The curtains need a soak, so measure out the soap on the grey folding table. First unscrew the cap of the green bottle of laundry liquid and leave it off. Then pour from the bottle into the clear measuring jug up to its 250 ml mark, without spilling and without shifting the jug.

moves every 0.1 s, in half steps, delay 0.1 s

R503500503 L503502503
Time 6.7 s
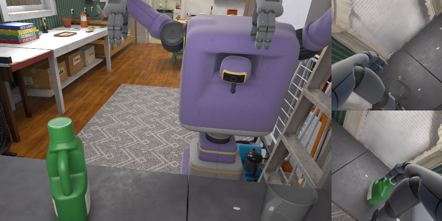C526 R469531430500600500489500401083t517489604i526592607m507592607e450499524 L564526405500600500510500599082t517511604i526408607m507408607e642492424

R501502502
R494502502499502498500
R484500501497506497500e491512499
R472500499494510496500e485524499
R463504498494512494500e482532498
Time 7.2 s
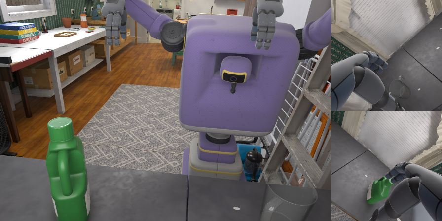C526 R467531429501600500487500401083t517489604i526592607m507592607e449501524 L564526405500600500510500599082t517511604i526408607m507408607e642492424

R454506495495516491500e478538497
R445510494494518487500e474546492 L503500501
R442518491494520487500e471554489
R440526487495522487500e471558478
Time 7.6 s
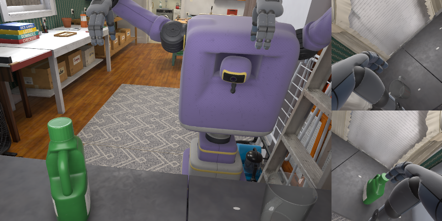C526 R457532428508599494475497403083t517489604i526592607m507592607e444510524 L564526405500600500510500599082t517511604i526408607m507408607e642492424

R442534480497522486500e470564468
R444540473499522485500e470568457
R452544464502520487500e473566446
R462548456504518488500e476564436
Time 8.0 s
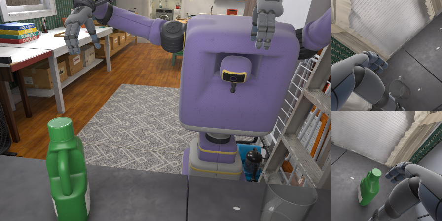C526 R442540421520598490457499410083t517489604i526592607m507592607e436528516 L564526405501600500510500599082t517511604i526408607m507408607e642492424

R472548448506518492500e482554428
R482546443507518495500e486546422
R492542439510516499500e493542413
R499532437510514503500e499528411 Le499496503
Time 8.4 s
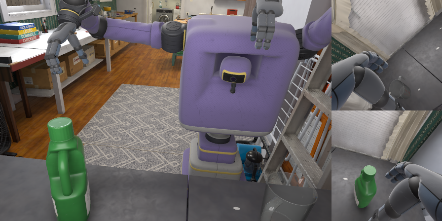C526 R436549411524597492447506415083t517489604i526592607m507592607e434536505 L564526405501600500510500599082t517511604i526408607m507408607e642492424

R506522437509512507500e504514414
R511510433508512512500e510504406
R515502438507512514500e514494417
R514496449505512515500e516484429
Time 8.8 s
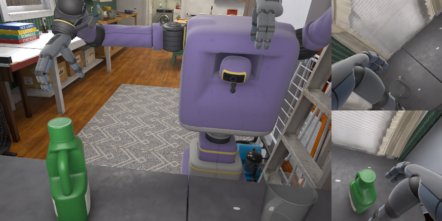C526 R437554396520598497439510422083t517489604i526592607m507592607e435540486 L564526405501600500510500599082t517511604i526408607m507408607e642492424

R512488456503510516500e517480439
R512484462503510516500e518480447
R511484471503510514500e518480454
R509484478502508512500e515484465
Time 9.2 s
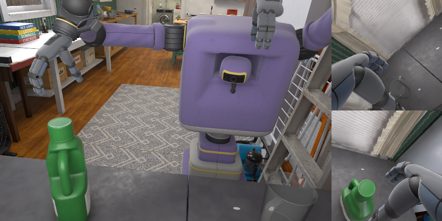C526 R439552386508600500431505427083t517489604i526592607m507592607e438536473 L564526405501600500510500599082t517511604i526408607m507408607e642492424

R507486485499504511500e513486470
R505490490501502508500e510490480
R503496497499502504500
hold
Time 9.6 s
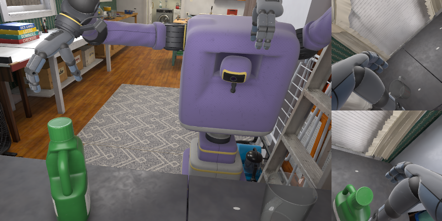C526 R439549382500600500428501430083t517489604i526592607m507592607e440533468 L564526405501600500510500599082t517511604i526408607m507408607e642492424

R503500503
hold
hold
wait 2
R506502504
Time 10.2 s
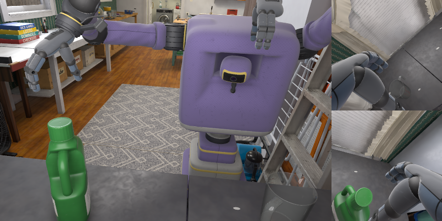C526 R439548381500600500428500431083t517489604i526592607m507592607e441533468 L564526405501600500510500599082t517511604i526408607m507408607e642492424

hold
R504500505
hold
hold
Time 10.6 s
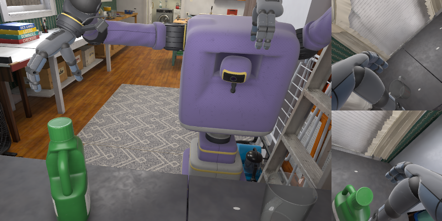C526 R440549382500600500428500431083t517489604i526592607m507592607e440533468 L564526405501600500510500599082t517511604i526408607m507408607e642492424

R503500501
Lt500504498i500496498m500496498
Lt499511495i500489494m500489494
Lt500516490i500483489m500486491
Lt500516488i500484488m500486490
Li500488491m500491493
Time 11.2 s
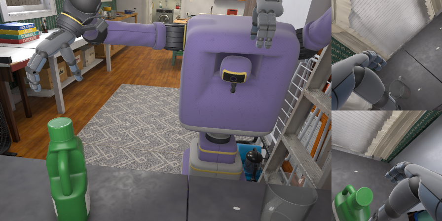C526 R440549382500600500428500431083t517489604i526592607m507592607e440533468 L564526405501600500510500599082t517523598i526396600m507396600e642492424

Lm500493494
Lt500502497
hold
R503500503500502500500 L503502501500502500500t500499500i500501500m500501500
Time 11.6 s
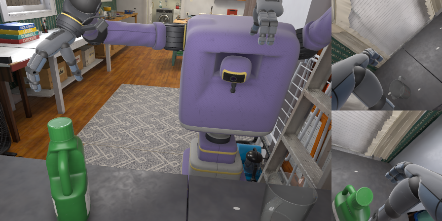C526 R440549382500600500428500431083t517489604i526592607m507592607e440533468 L564526405501600500510500599082t517531591i526387593m507387593e642492424

R503502501500508500500 L502508499495508493500t500498502i500504502m500502501
R502506499500514500500t500501500i500499500 L501516496493518486500i500505504m500505504
R501510497500524500500m500499500 L499524492490528478500t500496504
R501512497500532500500m500499500 L498530488486536473500i500504504m500504504
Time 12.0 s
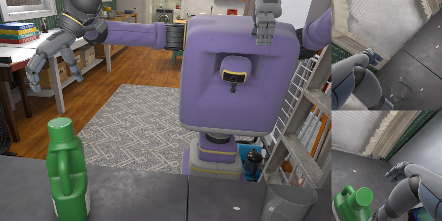C526 R440549381500600500422500437083t517490604i526592607m507592607e441533466 L564528404508600496520503598082t517529592i526391595m507391595e641493423

R503512497500534500500 L497532486485540469500i500505504m500505504
R501512497500534500500i500499500m500499500 L499534485487540469500t500496504i500505504m500505504
R501514497500534500500 L500534487487538469500t500495505i500505504m500505504
R501514497500534500500t500501501i500499500m500499500 L498532488484538467500t500498502i500504503m500504503
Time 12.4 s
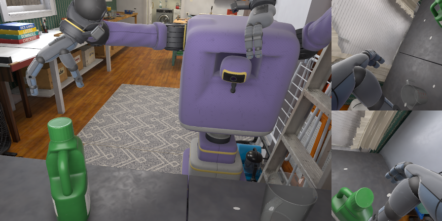C526 R440552380500600500410500456083t517490604i526591607m507591607e443534462 L563534401526595483546504589082t517526595i526395599m507395599e639494422

R501514497500534500500i500499500m500499500 L498532488484538467500t500498501
R501512497500534500500i500499500m500499500 L498532488486536467500t500498501
R501512497500534500500i500499500m500499500e521492469 L498530488486536465500t500499500i500502500m500502500e485500501
R501512497500534500500t500501500i500498500m500498500 L498530488486536465500t500496501i500505501m500503500e486498503
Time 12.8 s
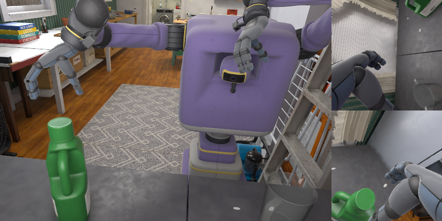C526 R439555379500600500402500482083t517491605i526590606m507590606e447534456 L563540397541583463570497572082t517522598i526399602m507399602e636496421

R501512497500534500500 L499530490486536465500t500499501i500500499m500500499
R503514497500534500500t500501500 L499530490486536465500i500498500m500498500
R503514497500534500500e527482467 L499530490486536465500
R501514497502534499500t500501501i500499500m500499500e528470476 L499530492485534463500i500499500m500499500
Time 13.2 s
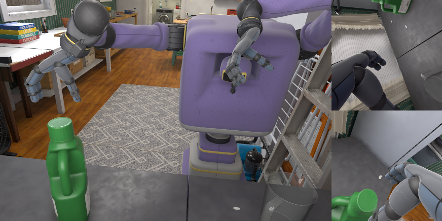C526 R439557378501600500400501508081t517492605i526588606m507588606e451534450 L562546393549565442584482551082t517520600i526400601m507400601e633497421

R501510497500534500500e531470472 L499530492483534463500
R501512497500532500500i500499500m500499500e531478474 L499528492484532465500
R502510499500526500500e528488476 L500522494488526472500
R503506501500518500500e521490482 L501516496493518481500t500500499
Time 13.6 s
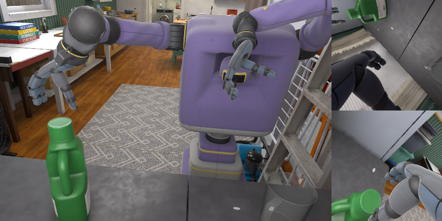C526 R439560377501600500407501536079t517493605i526587606m507587606e458528444 L561553390546541421587460530082t517520600i526399602m507399602e629497421

R503502501 L502508499497510491500
hold
R503502503501500502500
hold
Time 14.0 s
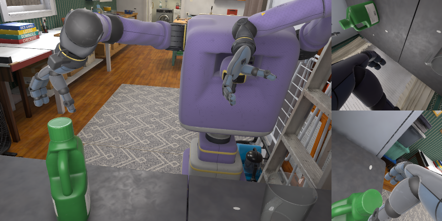C526 R439561376501600500409501541078t517493605i526587606m507587606e459527443 L561554390543537417586455525082t517520599i526399601m507399601e628497421

R503500503500500500500
hold
L503500503
L506502504
hold
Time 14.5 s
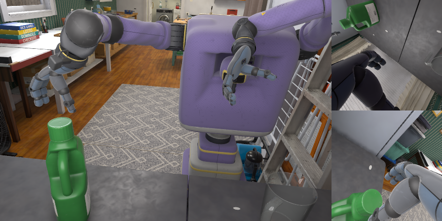C526 R439561376501600500409500541078t517493605i526587606m507587606e459527443 L561554390543537418586455525082t517520599i526399601m507399601e629497421

hold
hold
R503516503
R505532502t500501500i500499500m500499500
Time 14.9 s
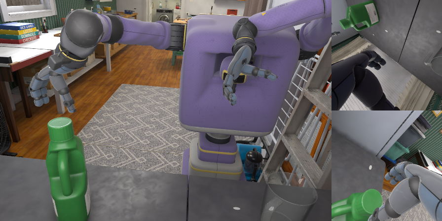C526 R439561376501600500409500541078t517493605i526587606m507587606e459527443 L561554390543537418586455525082t517520599i526399601m507399601e629497421

R506546500
R506552500
R505548502t500505501i500496500m500498500
R503538503t500501500i500499500m500499500
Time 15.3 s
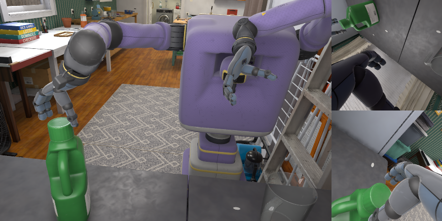C526 R440571376500600500409500541077t517494606i526586606m507586606e458532443 L561554390543537418586455525082t517520599i526399601m507399601e629497421

R503526503t500505501i500496500m500498500
R503518503t500500499i500499500
R503510503t500499500
hold
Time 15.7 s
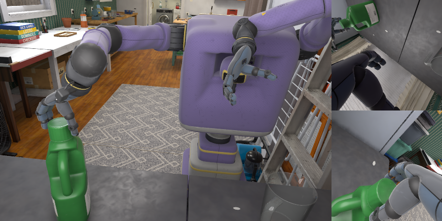C526 R440577376500600500409500541071t517498606i526584606m507584606e458535443 L561554390543537418586455525082t517520599i526399601m507399601e629497421

hold
Rt500504500i500495500m500495500
hold
Ri500495500m500495500
Rt500503499i500495500m500495500
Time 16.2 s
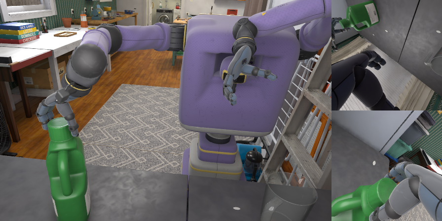C526 R440577376500600500409500541065t517500606i526580606m507580606e457535443 L561554390543537418586455525082t517520599i526399601m507399601e629497421

Rt500503500i500495500m500495500
Rt500504500i500495500m500495500
Rt499505500i500495500m500495500
Ri500499500m500495500
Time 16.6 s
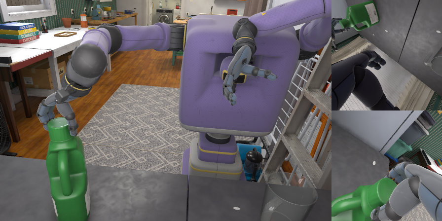C526 R440577376500600500409500541057t517502606i526575606m507575606e457535443 L561554390543537418586455525082t517520599i526399601m507399601e629497421

Rt500504500i500501500m500499500
Rt500505500i500496500m500498500
Rt501518499i500487498m500493499
Rt502529495i500478495m500487498
Rt502532494i500476494m500487498
Rt502533493i500475494m500485498
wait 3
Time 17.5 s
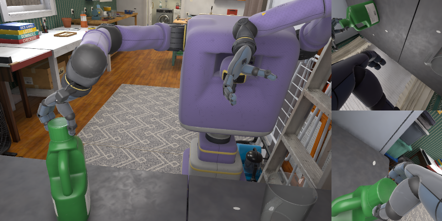C526 R440577376500600500409500541050t517507606i526572606m507572606e458535443 L561554390543537418586455525082t517520599i526399601m507399601e629497421

R499490504 L500506500495506493500
R502480506 L499514498492514482500
R526474508e505482496 L497522499488524470500
R556470508e511468494 L497526497483532463500
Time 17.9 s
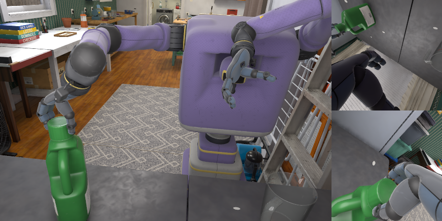C526 R441575377500600501409500541050t517507606i526572607m507572607e457534443 L560556389538527412582446519082t517520599i526399601m507399601e626497421

R575472508e517466488 L499528496483534462500
R585482507499502498500e523468486 L500528494483534462500
R585492509e526468483 L498530494482534460500e490518491
R584494509e530466481 L494528496482532460500e497532480
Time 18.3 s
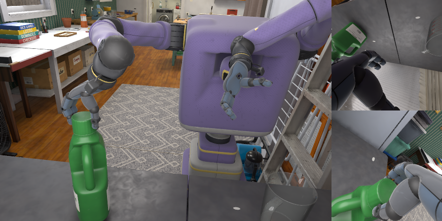C526 R456572377500600500409500542050t517507606i526572607m507572607e459529442 L559561387521507403568427509082t517520599i526399601m507399601e623497422

R585492509e535466479 L495530498482532460500e503548472
R585490509e541464477 L495526498480532460500e510552469
R586494510500502500500e545464478 L496528499481532462500e513556470
R586494510e550462479 L496526499478532461500e516554473
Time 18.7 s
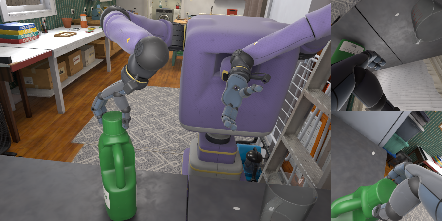C526 R474572379500600500409500542050t517507606i526572607m507572607e466522439 L556566386496490401544411507082t517520599i526399601m507399601e623507416

R585492509e557464476 L496526499478532461500e519552475
R584492509e555472477 L494528500478532461500e520552478
R584494509501502497500e554482479 L494528502476532462500e522550484
R584494509e560482479 L493528505476532462500e523554486
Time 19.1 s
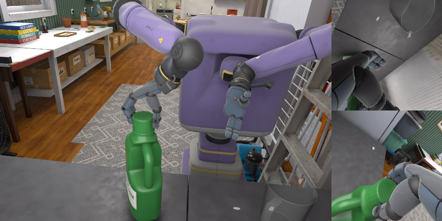C526 R493572380500600500409500543050t517507606i526572607m507572607e476515434 L554572386467480408519403515082t517520599i526399601m507399601e627519411

R585494509e560486479 L493526505476532462500e525550487
R584494509e562496478 L493528505474532462500e526548491
R577496507e562488485 L491526503474532462500e527546493
R566502507e559490488 L491528505474532462500e528544495
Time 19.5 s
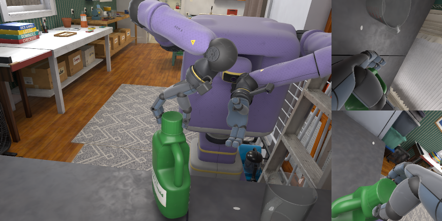C526 R511572381501600500410500543050t517507606i526572607m507572607e488512430 L551578387440477423496405532082t517520599i526399601m507399601e631530408

R541508507e537500491 L492526507472530463500e528542497
R515514506e516508492 L491528510471530466500e531546498
R501512504e507508495 L491526510471532466500e530540500
R499506503e505508496 L491528510469532464500e523526500
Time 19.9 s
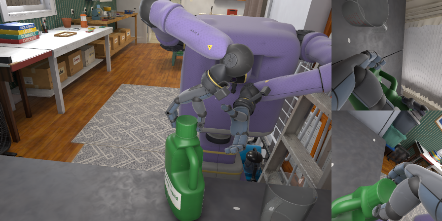C526 R518575382501600500410501543050t517507606i526572607m507572607e496512428 L548584389419483445481417553082t517520599i526399601m507399601e637541407

R501500502e506504498 L491526510469532466500e520518502
Re506500498 L491526511472530467500e511502501
L493522511476524474500e502490499
L494514506483516482500e502494499
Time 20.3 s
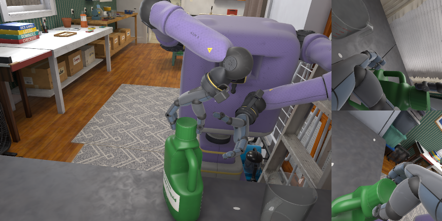C526 R518576382501600500410500543050t517507606i526572607m507572607e496513428 L545590391405496468477437575082t517520599i526399601m507399601e641546407

L497506503492508490500e504498501
hold
hold
L501502504
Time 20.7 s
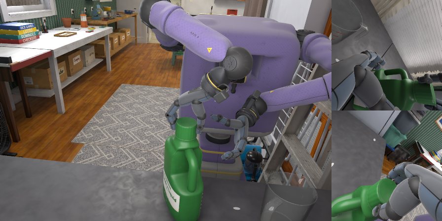C526 R518576382501600500410501543050t517507606i526572607m507572607e496512428 L545591391404500473478443579082t517520599i526399601m507399601e641545407

hold
hold
hold
L499500503
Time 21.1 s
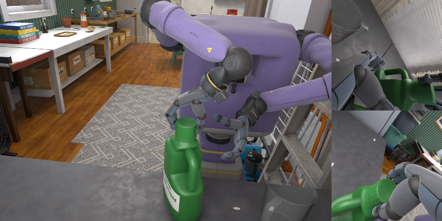C526 R518576382501600500410501543050t517507606i526572607m507572607e496512428 L545591392404500473478443579082t517520599i526399601m507399601e641545407

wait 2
L501502504
hold
L491504499
L475508494e488524502
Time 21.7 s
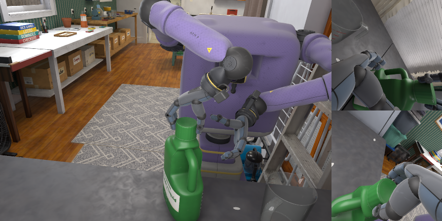C526 R518576382501600500410501543050t517507606i526572607m507572607e496512428 L544591392404500473478443579082t517520599i526399601m507399601e641545407

L457514487500498500500e473536503
L442518480
L438514481
L453508487500498500500
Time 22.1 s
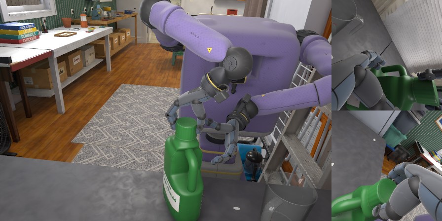C526 R518576382501600500410500543050t517507606i526572607m507572607e496513428 L535594388404500472477443579082t517520599i526399601m507399601e634551408

L464502489
R501496504 L467500490
L466500493
L466500493
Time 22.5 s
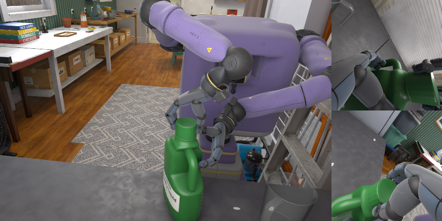C526 R518576382501600500410501543050t517507606i526572607m507572607e496513428 L526595385404500471477443579082t517520599i526399601m507399601e625553409

L470502493e482516508
L479502495e492522507
R503496503500500500500 L489500498e495514504
Le498502501
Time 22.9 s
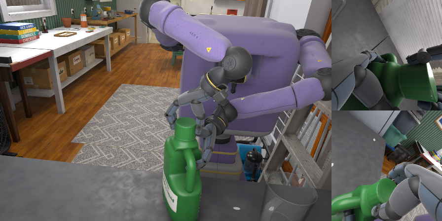C526 R518576382501600500410501543050t518507606i526572607m507572607e496512428 L519595383404500471476443578082t517520599i526400602m507400602e621556410

Li500498500
Lt500496503i500503503
Li500504503
hold
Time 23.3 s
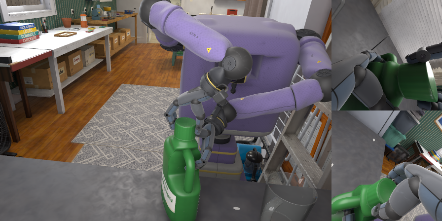C526 R518576381500600500410500544050t518507606i526572607m507572607e496513428 L519595383404501471476443578082t517519600i526400602m507400602e620557411

Lt500497501i500505503
Lt500493503
Lt500494503
Lt500496502
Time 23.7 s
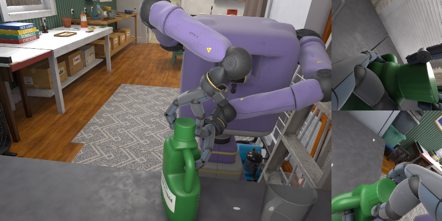C526 R518576381500600500410500544050t518507606i526572607m507572607e496512428 L519595383404501471476443578082t517514602i526402603m507402603e620557411

Lt500496502i500505503
Lt500501500i500503502
Lt500489503i500508502m500504501
Lt500477504i500517503m500509502
Rt499534492 Lt501465503i500525503m500513503
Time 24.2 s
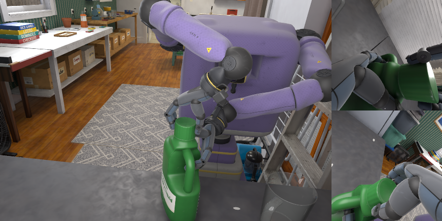C526 R518576381500600500410500544050t518507606i526572607m507572607e496512428 L519595383404501471476443578082t517510604i526402603m507402603e620557411

hold
Lm500510502
hold
hold
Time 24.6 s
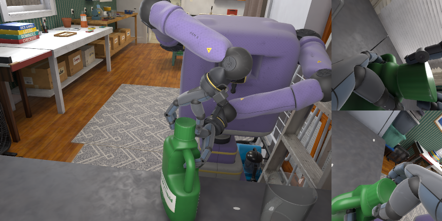C526 R518576381500600500410500544050t517507606i526572607m507572607e496513428 L519594383404500471476444579082t517505606i526407604m507407604e620557411

L499498503
L499494503e506506500
L499490503e509512501
L501492502e508508499
L499494503t502470501i500523503m500512503
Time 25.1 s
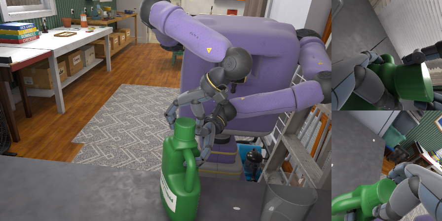C526 R518576381500600500410500543050t516507606i526572607m507572607e496513428 L519593383404501471476443579079t516502606i526407604m507407604e622559411

hold
hold
R506498504499500498500 L499496503
R506498504499496498500
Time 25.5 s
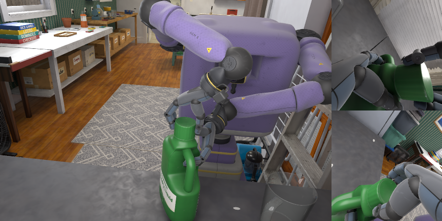C526 R517576381499600500410499543050t516507606i526572607m507572607e496513428 L519593383404501471476443579079t515502607i526408605m507408605e622559411

R506498504499478498500 Lt504471501
R506496504499458496500
R506496504499432496500
R506496504499410496500e464470523
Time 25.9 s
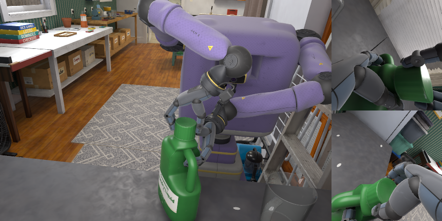C526 R518576382499600500403499523050t520507606i526572607m507572607e494511429 L519593383405501470475443578076t519500607i526408605m507408605e622559411

R506496504499398496500 Lt498474500i500524502m500512502
R508496504499396496500t493533492e440476535
R508496506498396494500
R511496507498396494500e426494543
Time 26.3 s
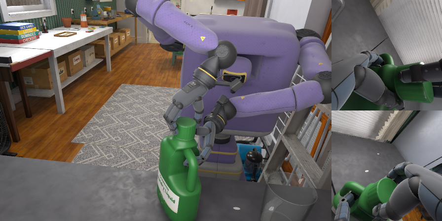C526 R517576381499600500412499453050t516508606i526573607m507573607e484506434 L519593383405501470475443578075t519499607i526408605m507408605e622558411

R509494507499398496500t501532493i500474493e428500544
R509494507501398496500e425514545 Lt497474500
R508494506501400496500e427520546
R508494506499404496500e440526540
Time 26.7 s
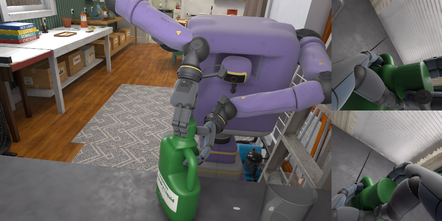C526 R517576381499600500477500403050t514508606i526573607m507573607e464507446 L519593383404501471476443578075t519499607i526409605m507409605e622559411

R510492505499414496500t504532493m500484497e454522533 Lt496474500
R510492505499428496500e468518524 L498498501
R510492503499434496500e477520514
R510492503499436496500e484520508
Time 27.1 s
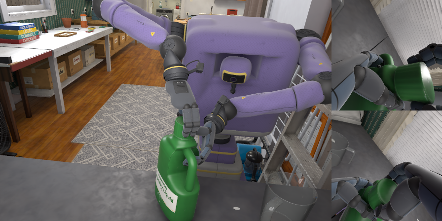C526 R517576382499600500527501404050t514508606i526573607m507573607e457511451 L519593383404500471476443578075t519499607i526409606m507409605e622559411

R510492503497440497500e484534501
R510492503495442498500e483556493 Lt495474500m501511502
R507492502497440499500t505533493i500476493m500486497e483568489
R507492502497436499500
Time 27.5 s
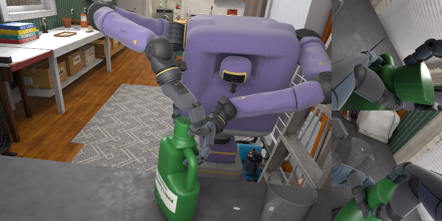C526 R517576382499600501570502429050t515507606i526572607m507572607e452523452 L519593383404500471476443578075t517499607i526409606m507409606e622559411

R507492502497434497500
R508492504497430497500
R510494503497422497500
R509494501497414497500e542528451
